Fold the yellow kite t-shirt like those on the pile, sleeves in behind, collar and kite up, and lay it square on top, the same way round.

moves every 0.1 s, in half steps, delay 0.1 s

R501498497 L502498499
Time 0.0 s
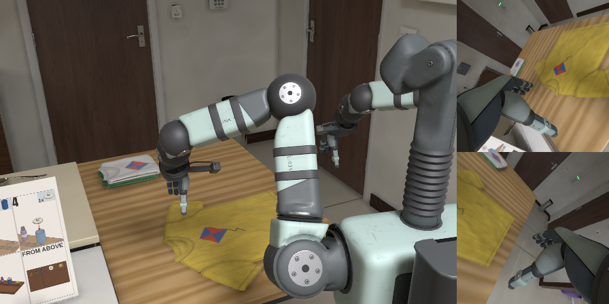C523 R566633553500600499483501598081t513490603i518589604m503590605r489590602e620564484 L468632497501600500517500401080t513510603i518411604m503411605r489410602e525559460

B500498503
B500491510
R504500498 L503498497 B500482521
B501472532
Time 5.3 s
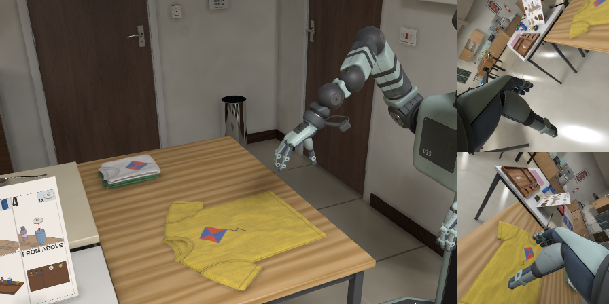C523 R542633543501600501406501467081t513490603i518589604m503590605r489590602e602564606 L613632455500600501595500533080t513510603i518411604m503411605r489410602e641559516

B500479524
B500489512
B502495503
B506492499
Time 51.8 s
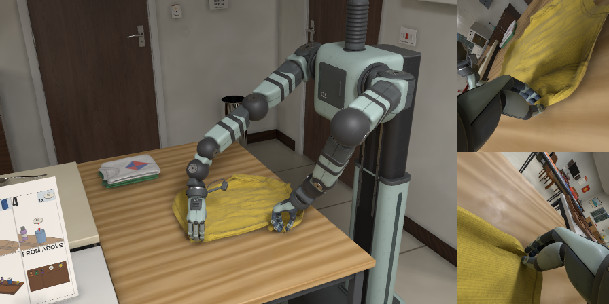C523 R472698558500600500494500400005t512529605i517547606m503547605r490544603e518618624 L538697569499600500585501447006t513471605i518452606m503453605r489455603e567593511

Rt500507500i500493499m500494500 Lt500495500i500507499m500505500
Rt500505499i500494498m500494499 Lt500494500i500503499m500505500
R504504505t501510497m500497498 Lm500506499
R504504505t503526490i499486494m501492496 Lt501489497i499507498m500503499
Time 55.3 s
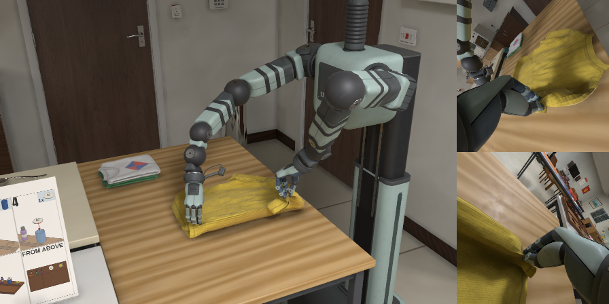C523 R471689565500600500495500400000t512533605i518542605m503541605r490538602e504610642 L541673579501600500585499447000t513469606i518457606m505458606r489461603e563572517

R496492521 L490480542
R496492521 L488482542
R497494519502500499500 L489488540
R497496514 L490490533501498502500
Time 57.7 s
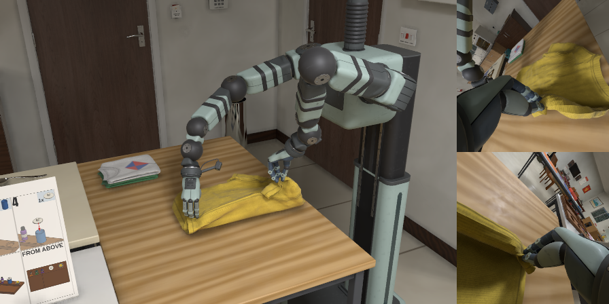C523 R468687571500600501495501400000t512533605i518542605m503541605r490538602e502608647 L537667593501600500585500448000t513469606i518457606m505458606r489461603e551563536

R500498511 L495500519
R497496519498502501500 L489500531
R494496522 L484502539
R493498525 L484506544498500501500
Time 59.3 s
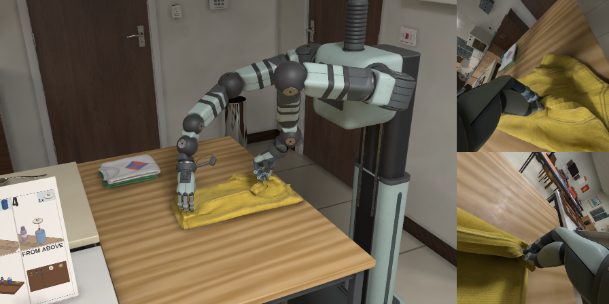C523 R463689585500600500494500400000t512533605i518542605m503541605r490538602e499608658 L527681620501600500585499448000t513469606i518457606m505458606r489461603e539577562

R498508512 L494536520e495554498
R500508511 L496534517e498552494
R500508509 L497528512e498542494
R501506506 L499520507
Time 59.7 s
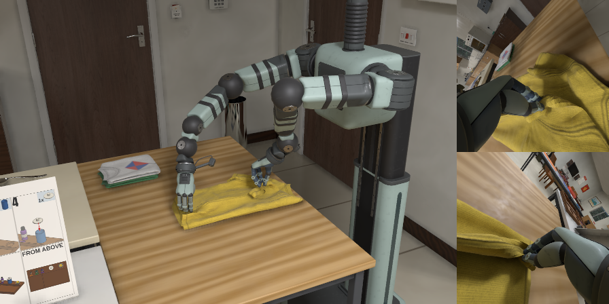C523 R462691587500600500494500400000t512533605i518542605m503541605r490538602e499609660 L526688625500600500585499448000t513469606i518457606m505458606r489461603e538588562

R503504503 L500514504
hold
hold
hold
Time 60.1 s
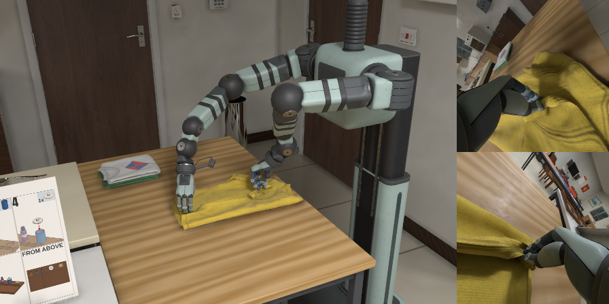C523 R462692588500600500494500400000t512533605i518542605m503541605r490538602e500610660 L525691626500600500585500448000t513469606i518457606m505458606r489461603e537592562

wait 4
R503498497 L504498494
R506498493 L506498489
R506498489 L509498481
R507498486 L510496478
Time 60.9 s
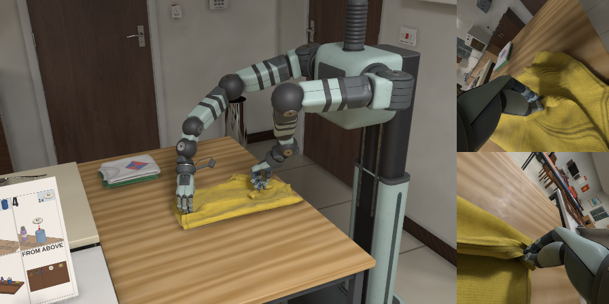C523 R462692587500600500494500400000t512533605i518542605m503541605r490538602e500610659 L526691624500600500585500448000t513469606i518457606m505458606r489461603e538592561

R507498486 L511496476
R506498489500500500500 L511498476
R507498491 L511498480500498500500
R507498491 L508498483
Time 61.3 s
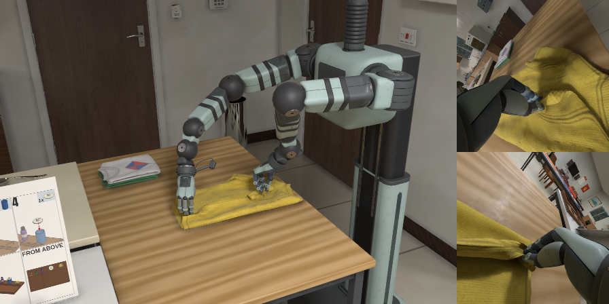C523 R463692585500600500494500400000t512533605i518542605m503541605r490538602e500610657 L527690619500600500585500448000t513469606i518457606m505458606r489461603e538590558

R506498493 L508498488
R505498496 L505498491
hold
hold
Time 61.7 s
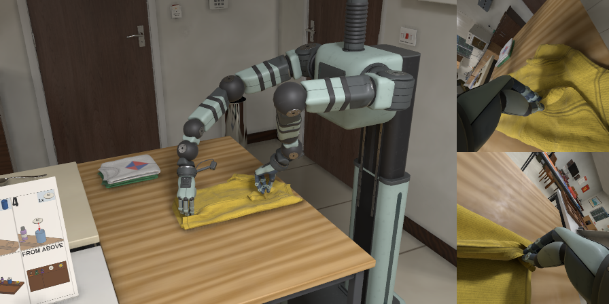C523 R464692583500600500494500400000t512533605i518542605m503541605r490538602e500610656 L528690617500600500586500449000t513469606i518457606m505458606r489461603e538590556

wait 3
L505492496
R504496498 L505482491
R505494496 L507470486
R504492494 L508464483501502502500
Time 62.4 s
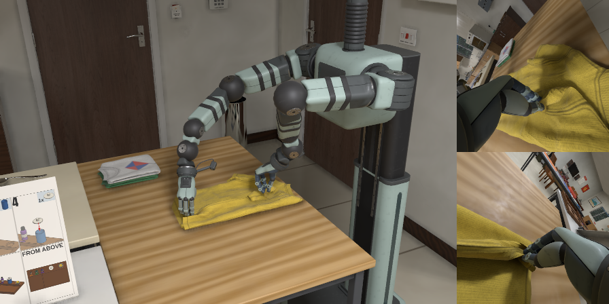C523 R464692583500600500494500400000t512533605i518542605m503541605r490538602e500610656 L528688616500600500586500448000t513469606i518457606m505458606r489461603e539588555

R505492496 L510462478
R507492495502498499500 L513464475
R507492495e505506487 L514468472
R506492493500500500500e504506489 L515470469
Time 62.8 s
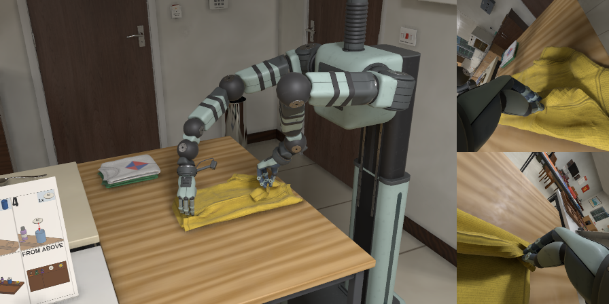C523 R464691582500600500494500400000t512533605i518542605m503541605r490538602e500609655 L530682613499600500585500448000t513469606i518457606m505458606r489461603e540581551

R506494493 L513474466e518480457
R506492493 L515478465
R508492492 L516482462
R506492493 L518484462
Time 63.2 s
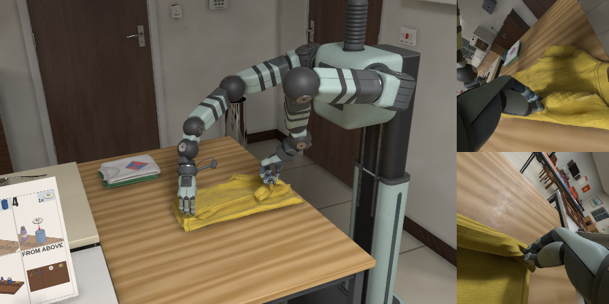C523 R464690581500600500494500400000t512533605i518542605m503541605r490538602e500610654 L532676606499600500585500448000t513469606i518457606m505458606r489461603e544576543

R506494493 L516488467
R507496495 L513492470
R506498498 L510496478
R504498498 L507496486
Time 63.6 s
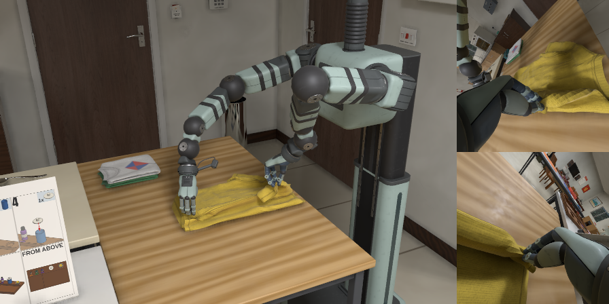C523 R465689579500600500494500400000t512533605i518542605m503541605r490538602e500610654 L535673598499600500585500448000t513469606i518457606m505458606r489461603e548574535

L506498493
hold
hold
hold
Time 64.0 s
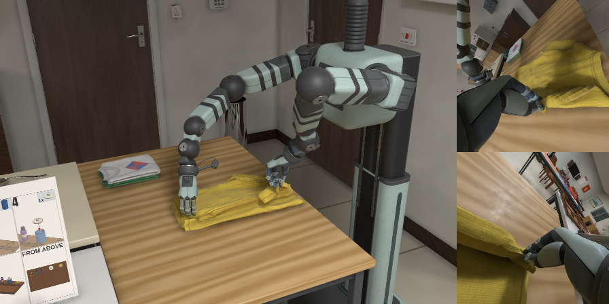C523 R465689579500600500494500400000t512533605i518542605m503541605r490538602e501610653 L536673596499600500585500448000t513469606i518457606m505458606r489461603e550574532

hold
hold
R502498504 L502500504
hold
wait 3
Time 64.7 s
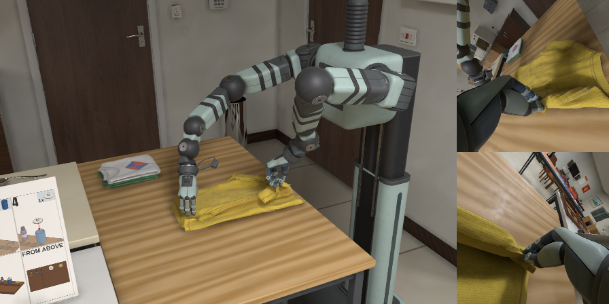C523 R465689579500600500494500400000t512533605i518542605m503541605r490538602e500609654 L536673596499600500585500448000t513469606i518457606m505458606r489461603e549574533

R505496496 L504494494
R508492492 L507492486
R511490484 L512490477
R513488479 L513490470
R512490477 L516490467
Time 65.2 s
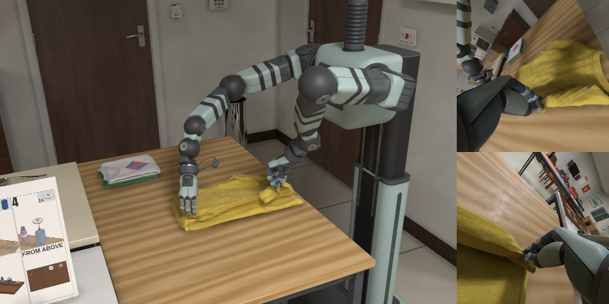C523 R466688577500600500494500400000t512533605i518542605m503541605r490538602e501609653 L537672594499600500585500448000t513469606i518457606m505458606r489461603e552573530

R512490477 L515494465501500497500
R510494478 L516498467
R510496478 L516502467
R511500480 L516508467
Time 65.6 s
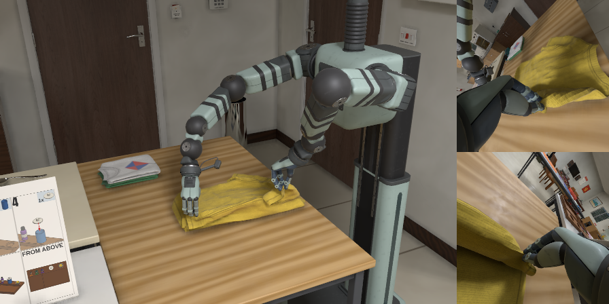C523 R468686572500600500494500400000t512533605i518542605m503541605r490538602e501608649 L539671587500600501585500448000t513469606i518457606m505458606r489461603e559572521

R512500482 L514514468e542528456
R510502483 L513520470
R509504485 L514522472
R508504488 L512520477
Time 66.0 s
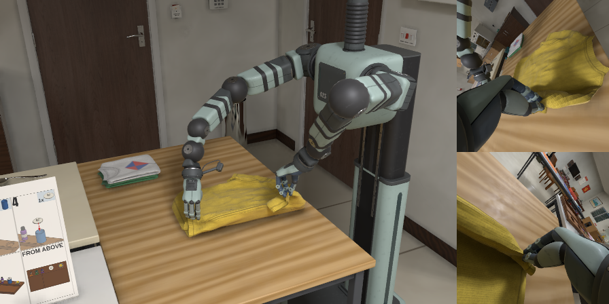C523 R469687568500600500494500400000t512533605i518542605m503541605r490538602e503609645 L542673581500600501585500448000t513469606i518457606m505458606r489461603e567577512

R508504492 L510518483498500501500
R505504496 L506514489
R504502498 L504510494
R503500501
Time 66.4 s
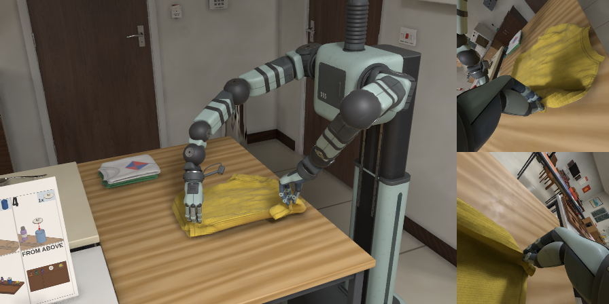C523 R470688565500600500494500400000t512533605i518542605m503541605r490538602e504610642 L544677576500600500585500448000t513469606i518457606m505458606r489461603e572582508

hold
hold
hold
hold
R502496506 L500496509
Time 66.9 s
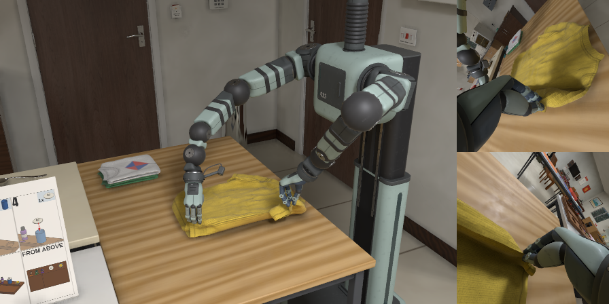C523 R471688565500600500494500400000t512533605i518542605m503541605r490538602e504610642 L544678575500600500585500448000t513469606i518457606m505458606r489461603e572582508

R500496509 L496490517
R498494512499500503500 L492484527
R498492516 L487482536
R497492519 L486482543
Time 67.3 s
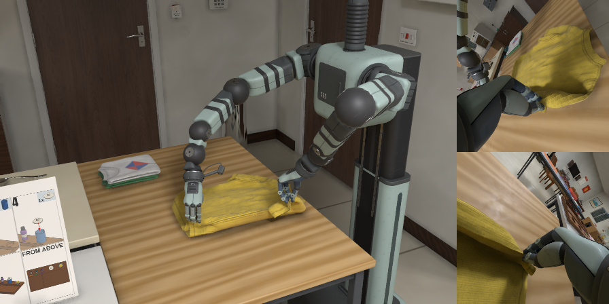C523 R470688566499600500494500400000t512533605i518542605m503541605r490538602e504609643 L542676579500600500585500448000t513469606i518457606m505458606r489461603e569581510

R495494519 L486484543
R495494518 L486488543
R495494518 L485490541
R495496519 L488492542
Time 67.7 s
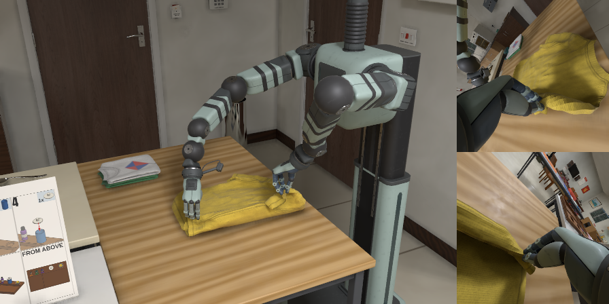C523 R469687570499600500494500400000t512533605i518542605m503541605r490538602e502609647 L539673587500600500585500448000t513469606i518457606m505458606r489461603e559576520

R495498519 L485494541
R494498520 L485498541
R495498519 L485500541
R497500519 L487506541
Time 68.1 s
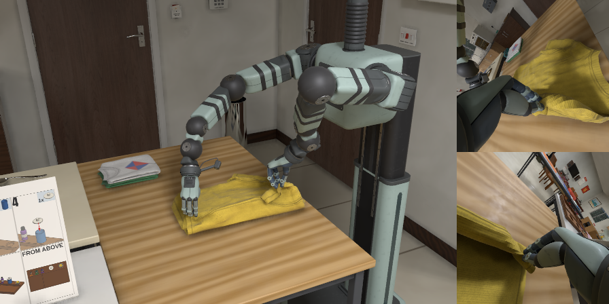C523 R467687574499600500494500400000t512533605i518542605m503541605r490538602e501608650 L536673595501600500585499448000t513469606i518457606m505458606r489461603e551573531

R497502519 L489510540
R497502519 L488516538
R497502519 L487520536e480524530
R496504517 L488522533e483528527
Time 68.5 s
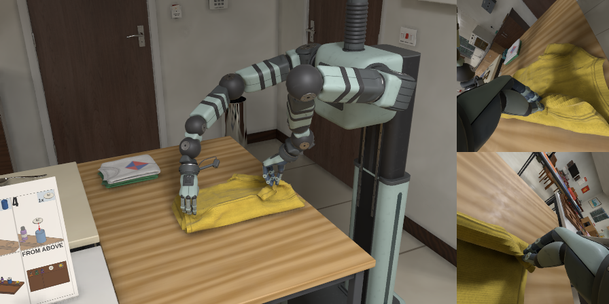C523 R466687577499600500494500400000t512533605i518542605m503541605r490538602e500608653 L533676603501600500585499448000t513469606i518457606m505458606r489461603e545574541

R496506517 L490522533e485528526
R498506516 L490524533
R498506516 L490526533
R498508516 L490528528
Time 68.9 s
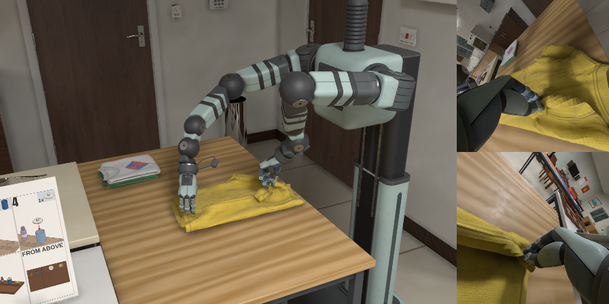C523 R465688580499600500494500400000t512533605i518542605m503541605r490538602e500608655 L531680609501600500585499448000t513469606i518457606m505458606r489461603e541580547

R496508515 L493530525
R497508512 L495530518
R500510509 L497526512
R501508506 L499520507
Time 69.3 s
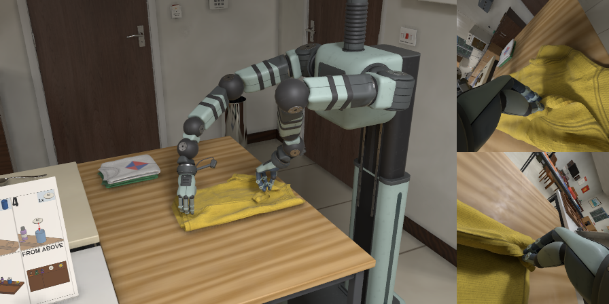C523 R464691583499600500494500400000t512533605i518542605m503541605r490538602e500609657 L529687615501600500585499448000t513469606i518457606m505458606r489461603e539586553

R502506504 L502512504
R503502503e504512494 L503506503
hold
hold
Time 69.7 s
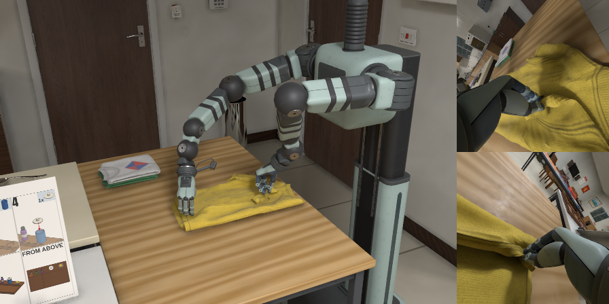C523 R463692584499600500494500400000t512533605i518542605m503541605r490538602e500611657 L529690616500600500585500448000t513469606i518457606m505458606r489461603e539589554

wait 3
L501498497
R504496498
hold
hold
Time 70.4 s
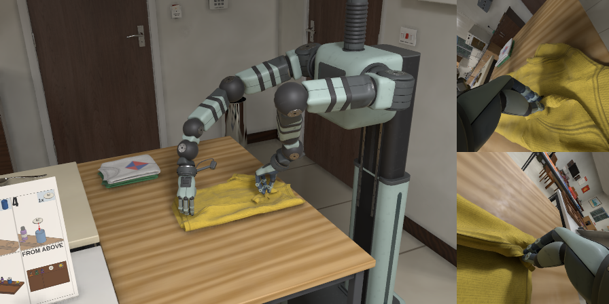C523 R463692584499600500494500400000t512533605i518542605m503541605r490538602e500611657 L529690616500600500585500448000t513469606i518457606m505458606r489461603e539589554

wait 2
R498502512t505534481i498481490m501491495r500502501 L503500501t505464480i497521489m499510494r500498500
R496504521499502498500t502516492i499495497m500503498r499510502 L502502504501500502500t502482492i499504498m499499498r500493500
R497502519t501493499i500513501m500515500r499519501 Lt500505498i500489500m498489499r499482500
R501498508t501485499i500517500m500519500r499519500 L502500504t499514499i499484500m497483500r499481500
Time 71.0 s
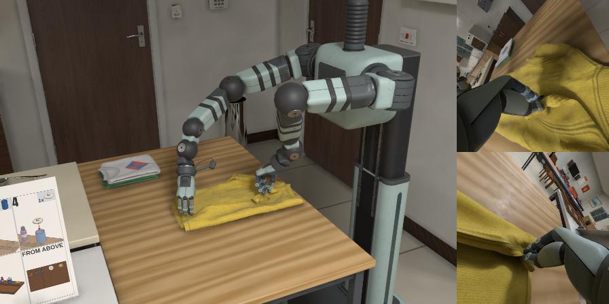C523 R463693586500600500494500400000t512533605i518543606m503541605r489541603e500611658 L529690616500600500585500448000t513469606i518456606m506457606r489460602e539590554

R501498506t501481500i500518499m501518500r501513499 L499500507t500516499i499482499m498483499r500485500
R500498509t500487501i500511499m501509500r501507499 L496500511t500512500i500488499m499490500r501492500
R498498512t500495500i500504499m500503500 L493498514t500504500i500496499
R499498513 L492498517
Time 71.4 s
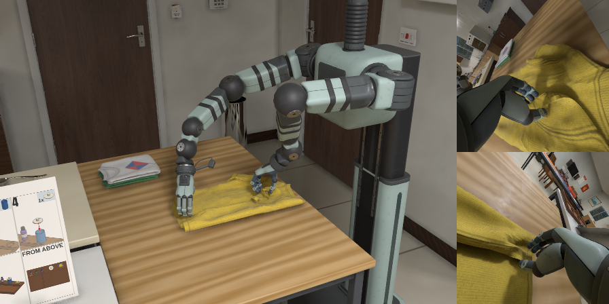C523 R462693588500600499494499400030t513518604i518561605m504561605r489559602e500611660 L528690617500600500585500448030t513482604i517439605m503439605r489441603e539590555

R497498514i500499500 L492498517m500501500
R497498514 L493498514
R498498512 L491498515
R499496513 L490498517
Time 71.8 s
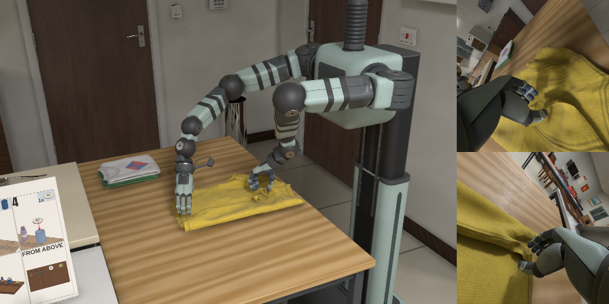C523 R461693591500600499494499400031t513518604i518561605m503561605r489561602e500611662 L526690621500600500585500448031t513482604i518439605m503439605r490439603e538590558

R497496514 L491496519
R498496516 L491496519
R499496513 L493498518
R499496513 L492498517
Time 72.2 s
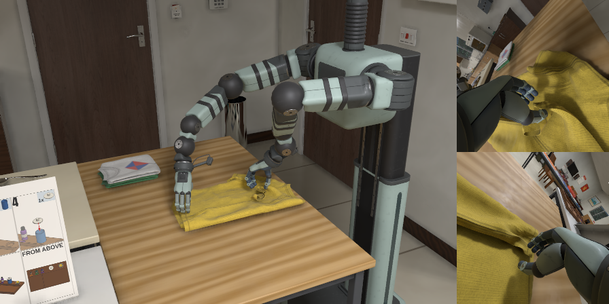C523 R460692594500600499493499400030t513518604i518561605m503561605r489561602e499610664 L523690624500600500585500448030t513482604i518439605m503439605r490439603e538591561

L496496511
R502498504
hold
hold
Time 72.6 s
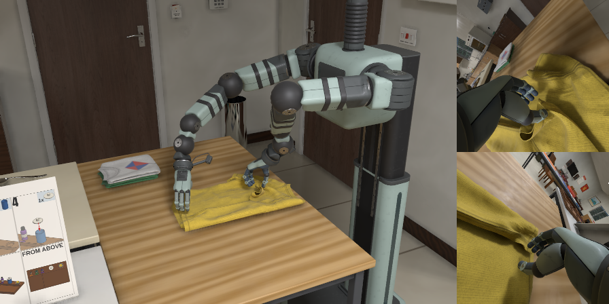C523 R460692596500600499494499400030t513518604i518561605m503561605r489561602e499610665 L522690627500600500585500448030t513482604i518439605m503439605r490439603e537591563

hold
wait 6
R503482503m500499500r500499500 L504488494500498500500t500499500m500501500e500496489
R502466510503502501500t500502500 L505474487t500498500m501500500e502486480
R505452522503506501500t500509499i500496500m500498500 L508460473t501492499i500503500m500502500
